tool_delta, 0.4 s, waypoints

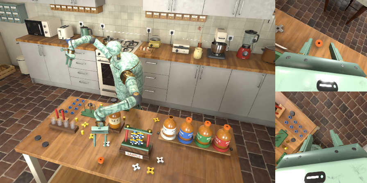R -673 788 1684, -30 92 -23, -64 -2 77, 58. L -229 962 831, 1 75 -66, -100 1 -1, 58. Base. Camera 1106, 1 54 84, 100 -2 0

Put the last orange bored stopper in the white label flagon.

R500500500 L455498551497502503500 B500500500
